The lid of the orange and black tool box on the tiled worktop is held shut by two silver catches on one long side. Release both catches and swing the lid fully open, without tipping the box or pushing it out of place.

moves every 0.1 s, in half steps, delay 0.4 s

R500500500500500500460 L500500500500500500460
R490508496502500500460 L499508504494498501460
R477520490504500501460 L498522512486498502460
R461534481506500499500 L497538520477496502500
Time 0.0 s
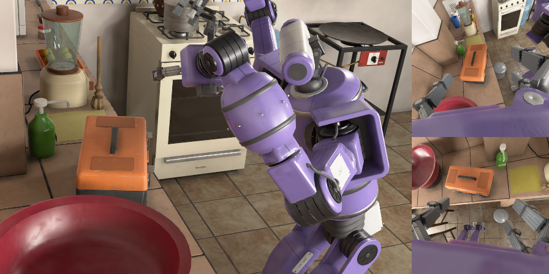C527 R499630703456582465487533594128e562640771 L502628579470555578594504533128e570660512

R446546474508502499460 L495552526469496503500
R438552471510502502460 L495558530463494504500
R440554471510502502460 L494560532461494503500
R442556471510502502460 L496562534463496504500
R442556471508502503460e455498490 L494564533463496504460
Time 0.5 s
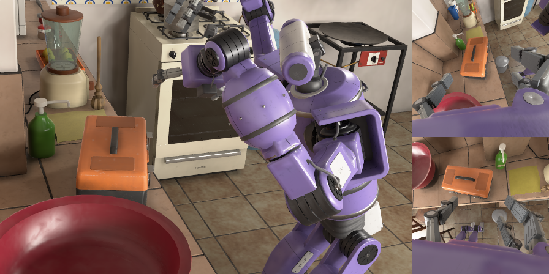C527 R493636700456584468487529595090e560639770 L501634582468564570593509535128e570659513

R440558469508500503476 L494564533463496504460
R442558470508500503500 L496562536463498504461
R444560470507502505500 L495564538461498503500
R444558470507502505500 L495566538463498504500
R444558470507500505500 L495568540463498504500
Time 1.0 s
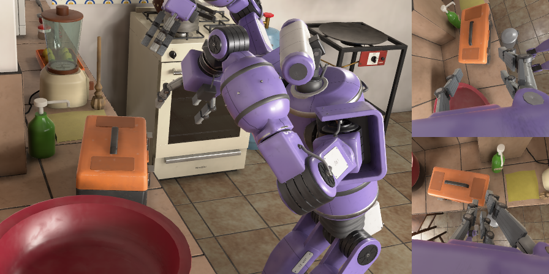C527 R475652691454586477488520597000e546637767 L500653592461584538591527532088e565653516

R445560468507500505500 L494570544462498506500e439482546
R447562468507502507500 L494572548462496506500e442464553
R448562471507502507500 L493576550462496506500e446448564
R448562471507500507500 L493580554463496504500e435450580
R449558469505502507500 L492580557465496504500e434444600
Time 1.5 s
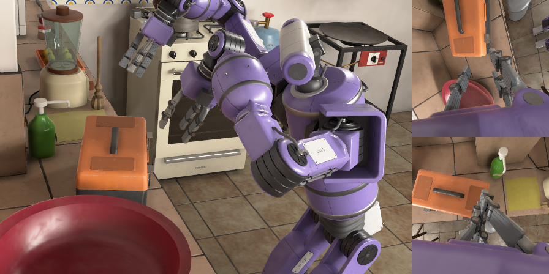C527 R461667684452586483488513598000e535638764 L498670602458590509589540523050e553650523

R454558472505502507500 L495578552469496505500e441450603
R463544477505500507500 L495560542477496504500e455462594
R480524486 L497534526487496502500e475474561
R495510495 L502514511e492490525
hold
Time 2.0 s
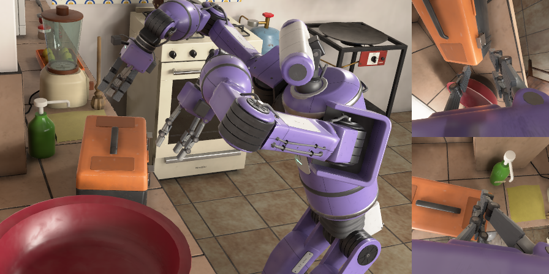C527 R447684676447584489489506599000e518645757 L496692616454585475586550511050e536637544

R500500498
hold
hold
L500502500
hold
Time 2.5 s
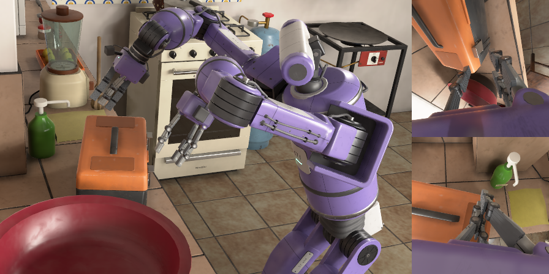C527 R443688673445583491489504599000e513648755 L496698621453582467585552508050e530631558

hold
hold
hold
hold
hold
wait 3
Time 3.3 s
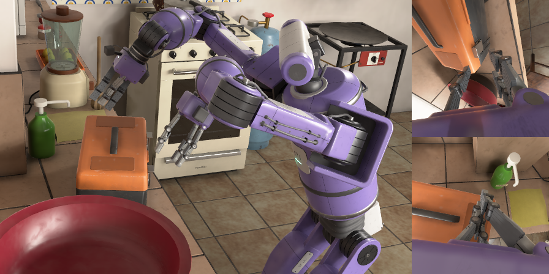C527 R443689673445583491489504599000e513648755 L496698621453582467585552508050e530631558

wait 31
R501524506500502500500 L489528504
R500548510 L481556507502502498500
R499554508 L481562505
R498544502 L487550502
R500538498 L500538500
R502540498 L506530501
R502542498 L510530502
L514536500
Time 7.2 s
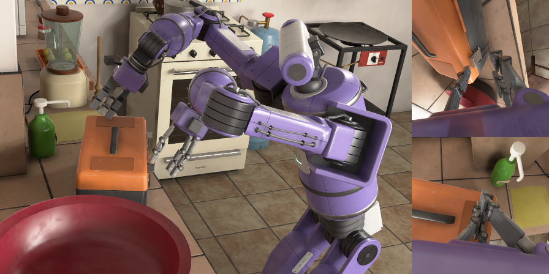C527 R443698675444583491490504599000e514649756 L492710622453583468585551508050e526639559

L520540502499502492500
L526544503
R503542494 L530548501
L522552500
L502542500
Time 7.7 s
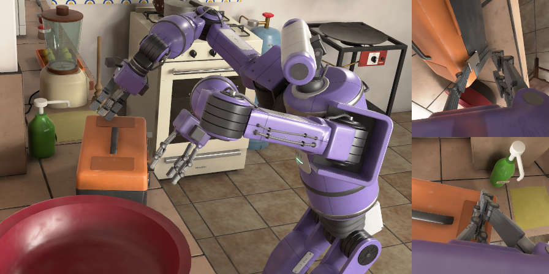C527 R443698675443582491490504599000e515649756 L494712622448579468582557509056e525641560

L506532503e495508507
L506520501e497504504
hold
hold
hold
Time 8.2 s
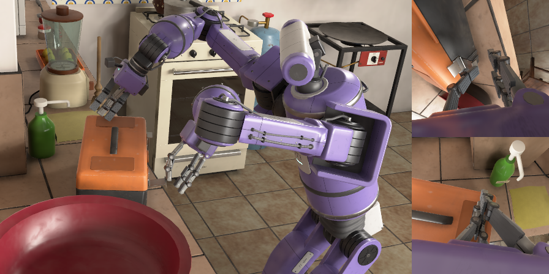C527 R443698675443582491490504599000e515649756 L501722623452582468585552508046e522646562

hold
hold
hold
hold
hold
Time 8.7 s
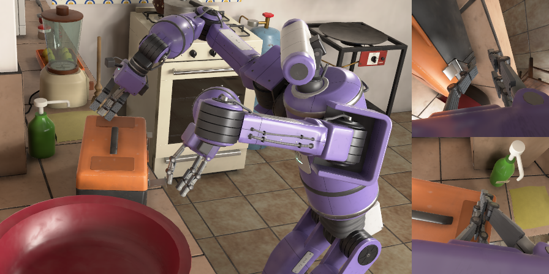C527 R443698675443582491490504599000e515649756 L501723623453582468585552508047e522646562

hold
hold
hold
hold
hold
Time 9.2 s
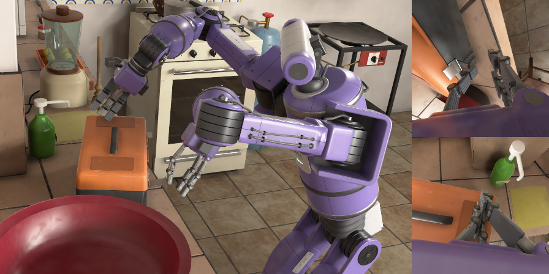C527 R443698675443582491490504599000e514649756 L501723623453582468585552508047e522646562

hold
hold
hold
hold
hold
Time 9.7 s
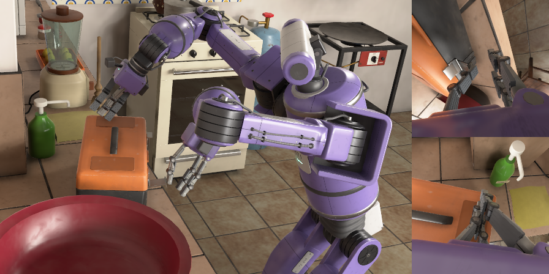C527 R443698675443582491490504599000e515649756 L501723623453582468585552508047e522646562

hold
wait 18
L494482509504502501500
L492460525508504501500
L487452551514508500500
L485456573522514502500
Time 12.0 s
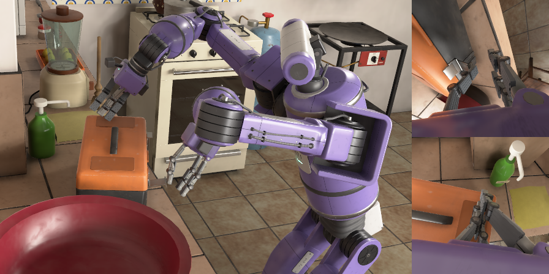C527 R443698675443582491490504599000e515649756 L501723623453582468585552508047e522646562

L481462584526516503500
L480470588526516503500
L478478592528516503500e491506519
L475482593528518503500
L471486592528518503500
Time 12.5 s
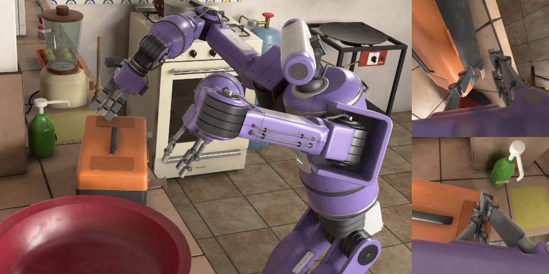C527 R443698675443582491490504599000e515649756 L499711638449585486585552508049e523642564

L470494588528518503500
L464504575526516503500
L464516557520512502500
L472526530512508502500
L486530510
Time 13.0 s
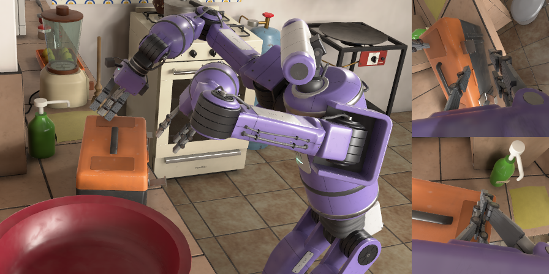C527 R443698675443582491490504599000e515649756 L493706663448584515585552508050e519647570

L496532499
L502532498
L509530497e498510502
L514536498
L518540499
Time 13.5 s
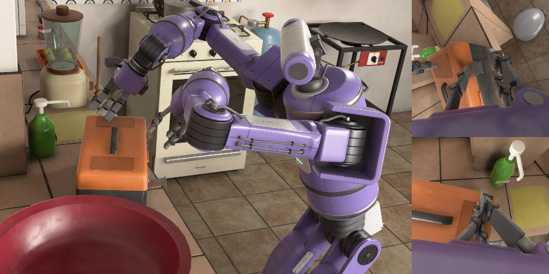C527 R443698675443582491490504599000e515649756 L488711671448581526585552507050e517655571

L524544500
L509544497
L503536496499498492500
L507532495
L513532496
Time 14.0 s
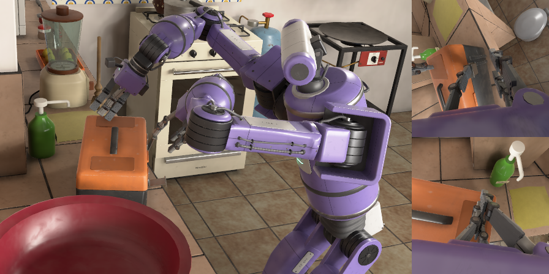C527 R443698675443581491490503599000e514649756 L493714672445579527583555507050e517655571

L509524497
hold
hold
hold
hold
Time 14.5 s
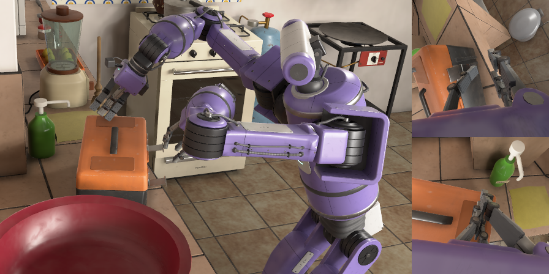C527 R443698676443582491490503599000e515649756 L497722672448581526585552508047e516661573

hold
hold
hold
hold
hold
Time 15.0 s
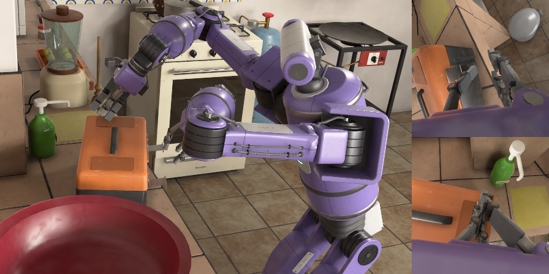C527 R443698676443582491490503599000e515649756 L497722672448581526585552508047e516661573

hold
hold
hold
hold
hold
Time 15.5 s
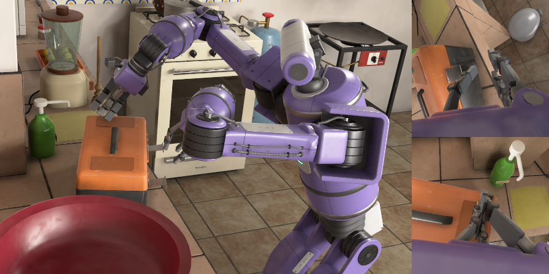C527 R443698676443582491490503599000e515649756 L497722672448581526585552508047e516661573

hold
hold
hold
hold
hold
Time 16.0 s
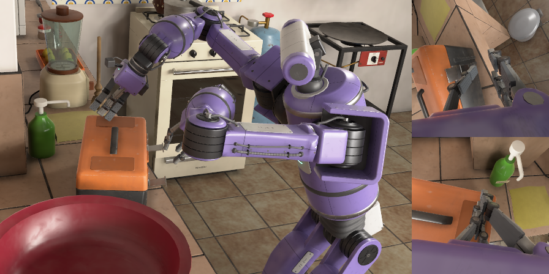C527 R443698676443582491490503599000e515649756 L497722672448581526585552508047e516661573

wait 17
R505516493501500496540 L497480493497498506522
R507488495501500496540 L497460483496498511500
R513448506498500500540 L497452473492496521500
R519410518498500502540 L498458465491494527500
R531400530500500500540 L498464463490494531500e508462503
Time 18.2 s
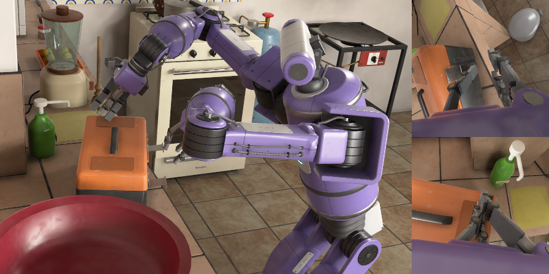C527 R443698675444582492490503599000e514649756 L497721671446581525584553508047e516660573

R536410539500500500540 L493474460489494530500e506468503
R540422548500500500539 L487482459489494530500e503478505
R549430555 L485490461489494530500e501488508
R558436561e584478529 L479496460489492530500e498496510
R560446563 L472502463491492529500e497502506
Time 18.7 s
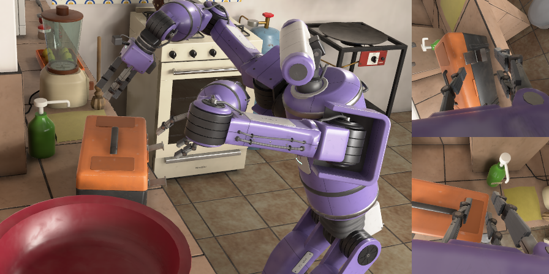C527 R449677681444582491490504599058e523642759 L495710662427566517568573506073e518650573

R549464555 L459514470492496521500
R535476543 L447520478496498513500
R519490522 L452516485497498506500
R505498507 L465504492
L483490495
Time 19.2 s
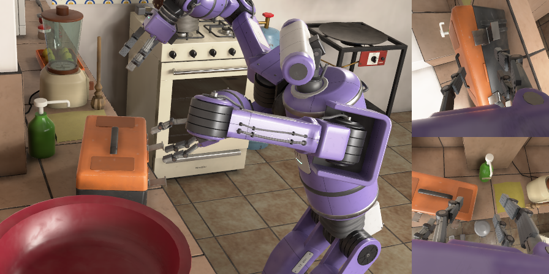C527 R463662695444582491490504599080e542637766 L489708653412547508547588503073e518649573

L495478495
L498466498
L494458499e511466494
L486450500e514460488
L478442498502502500500e520460479
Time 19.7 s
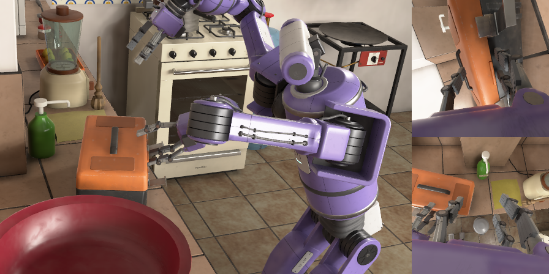C527 R466660699444583491490504599080e551636768 L480709650410544506544590501073e518650570

L464434498502506498500
L452434498503508494500
L437434499503508496500
L429446500502510498500
L422454503502510500500e514490480
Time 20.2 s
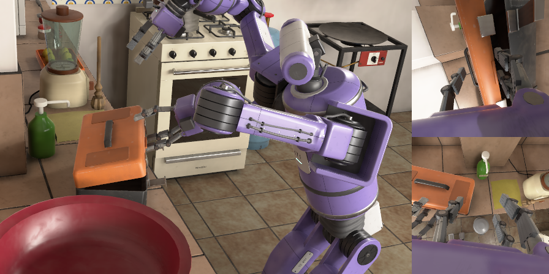C527 R467660699445583491490504599080e550636767 L476695649411545508545589501073e523639565

L419462500504508501500e508494489
L429472500502506498500e502496500
L445480500
L471490501502502500500
hold
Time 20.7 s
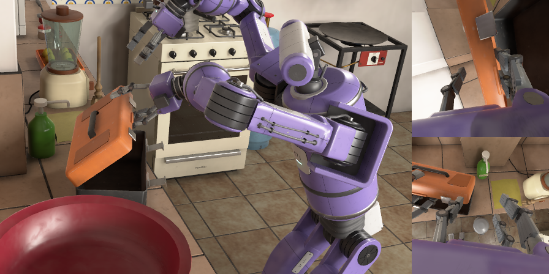C527 R466660699444583491490504599080e550636767 L457680650413547516548588500073e528634559

hold
hold
L504510499500500500469
L504516499
L488506498501500496500
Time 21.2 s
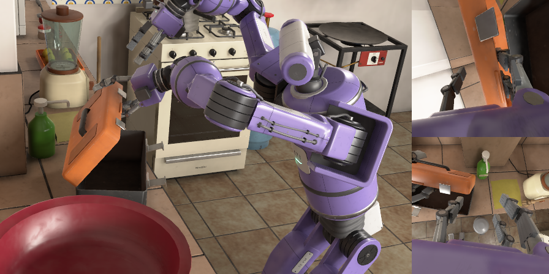C527 R466660699444583491490504599080e550636768 L449677650414547518548588500073e528634559

L468490496499500492500
L452480496500502486500
L442478496501502482500
L438482493503500480500
L436488493504500478500
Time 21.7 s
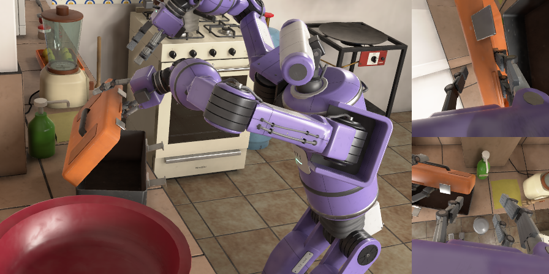C527 R466660699444583491490504599080e550636768 L448678649414549518550587501054e527635559

L434496492502500476500
L434502492501500474500
L440508494503500472500
L446512495503500472500
L454514496503500472500
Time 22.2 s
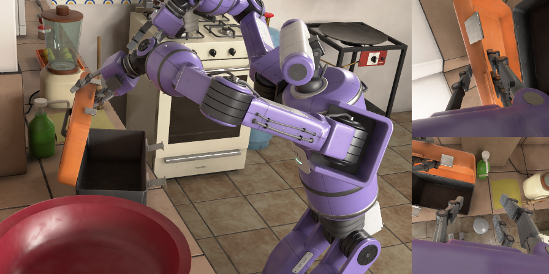C527 R466660699444583491490504599080e550636768 L431674648425563519565576502042e525634565

L462516497502500476500
L474514497501498482500
L484512499500498488500
hold
L496502497
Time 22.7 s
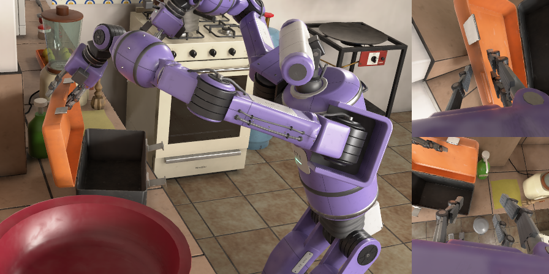C527 R466660699444583491490504599080e550636768 L415676646447582522584554503042e517641586

hold
L500500498500500500500
hold
L502496500500500500538
L513476494
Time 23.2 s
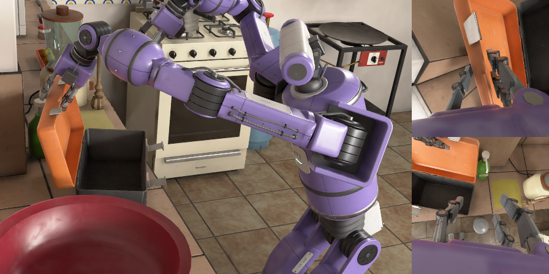C527 R466660699444583491490504599080e550636768 L413678646451585521587549504042e516643594

L526454488
L535440486
L543440487500500500500
L556448494501498504500
L571460498501496508500
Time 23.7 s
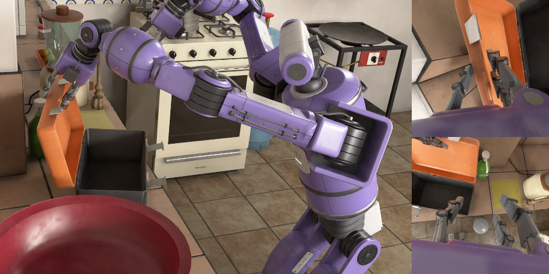C527 R466660699444583491490504599080e550636768 L416673645451585521587549504045e517640590

L583474502500496510500e540458424
L588484505502498513500
L590490510500498510500
L586494509501500506500
L570496508499500504500
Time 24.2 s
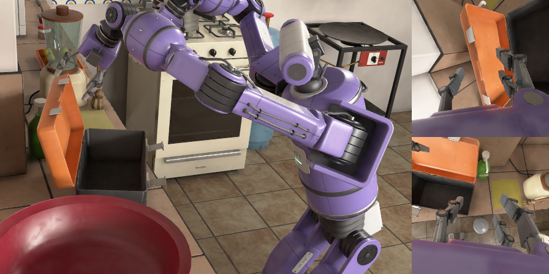C527 R466660699444583491490504599080e550636768 L430661643446582520584554506080e523631577

L550498505499500504500
L526500505
hold
hold
hold
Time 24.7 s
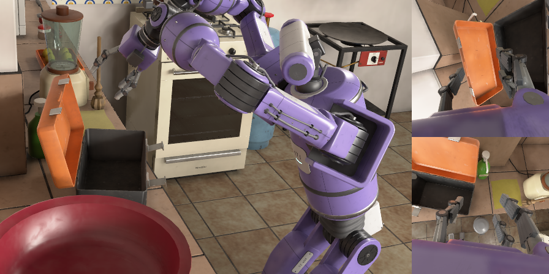C527 R466660699444583491490504599080e550636768 L453658645438576520578562507080e534622561

L500500500
hold
hold
L500500500
hold
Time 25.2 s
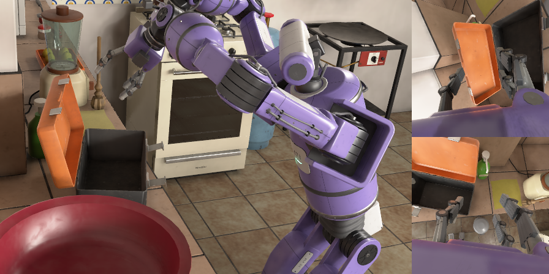C527 R466660699444583491490504599080e550636768 L454659645439576520579561507080e534622560

hold
hold
hold
hold
hold
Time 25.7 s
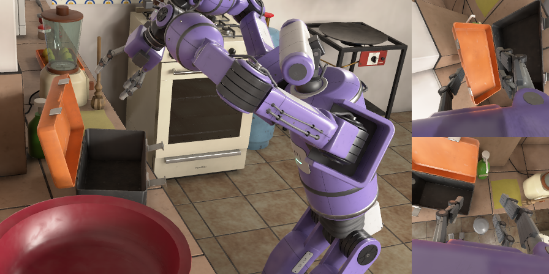C527 R466660699444583491490504599080e550636768 L454659645439576520579561507080e534622560

hold
hold
hold
hold
hold
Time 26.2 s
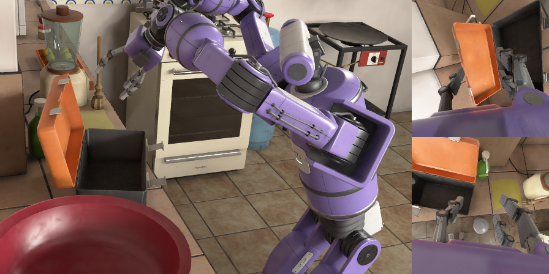C527 R466660699444583491490504599080e550636768 L454658645439576520579561507080e534622560

done
